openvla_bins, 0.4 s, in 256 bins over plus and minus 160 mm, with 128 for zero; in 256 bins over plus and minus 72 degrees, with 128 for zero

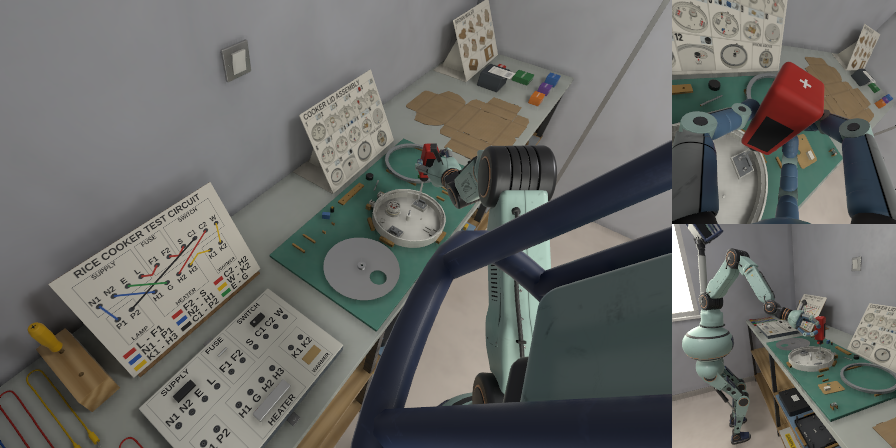R 299 -194 1205, -12 -44 89, 99 -6 10, 36, tips 0 -36 147, 14 16 143, -13 16 142. Base. Camera 967, 4 -67 -74

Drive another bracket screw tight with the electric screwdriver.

125 133 134 128 128 128 38 128 128 128 128 128 128 128 128 128 128 128 128
